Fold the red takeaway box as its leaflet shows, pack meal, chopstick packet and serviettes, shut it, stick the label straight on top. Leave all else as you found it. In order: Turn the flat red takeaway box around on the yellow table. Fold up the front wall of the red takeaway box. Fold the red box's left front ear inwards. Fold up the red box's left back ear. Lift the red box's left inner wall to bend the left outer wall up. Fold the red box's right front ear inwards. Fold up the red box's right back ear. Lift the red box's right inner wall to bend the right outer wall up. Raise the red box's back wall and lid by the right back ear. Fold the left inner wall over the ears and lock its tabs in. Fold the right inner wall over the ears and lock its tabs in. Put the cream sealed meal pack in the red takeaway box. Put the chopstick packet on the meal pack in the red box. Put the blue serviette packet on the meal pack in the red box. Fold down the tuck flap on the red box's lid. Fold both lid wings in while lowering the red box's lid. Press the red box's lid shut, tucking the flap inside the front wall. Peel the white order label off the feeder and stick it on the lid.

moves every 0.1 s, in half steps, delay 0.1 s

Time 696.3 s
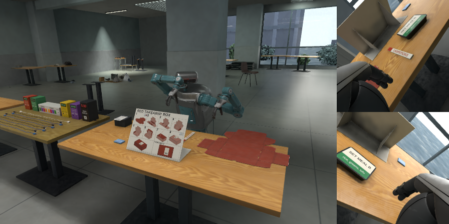C517 R506628726500600500427500432096t515488623i521606624m504606625e467581789 L599646684500600500573500568096t515512623i521394624m504394625e655651726

hold
R500496500 L500496500
R502486501e502494501 L500488502e499492496
R503474503e505484503 L502476501e501482494
R503462503498500500500e506472507 L502464501498500500500e503470493
R502454501e509462510 L502454501e504460491
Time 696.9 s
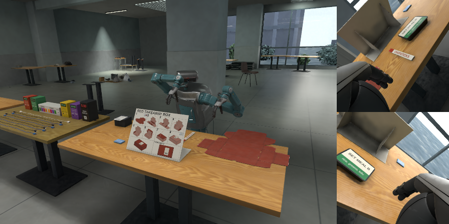C517 R506624727500600500427500432096t515488623i521606624m504606625e467580789 L599642684500600500573500568096t515512623i521394624m504394625e656650725

R500446500e513458511 L500446502e505452485
R500446500e513458511 L500444500e504452483
R500448500e513458511 L500448500e503454487
R500450500e513458511 L500450500e504454491
R500454500e511458512 L500454500500500502500e505454495
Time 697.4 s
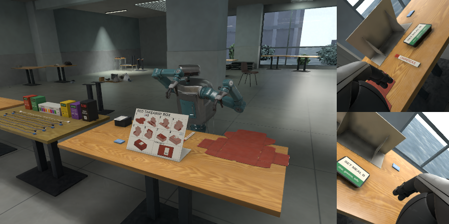C517 R507610727500600499427499432096t515488623i521606624m504606625e470569793 L600628685500600499573501568096t515512623i521394624m504394625e656637721

R500456500e511458512 L500456500e505456497
R500458500e511460512 L500456500e505456495
R500460500e511464510 L500460500e503460495
R498464500e508466508 L500464500e503462495
R498466500e508466508 L500466500e503464497
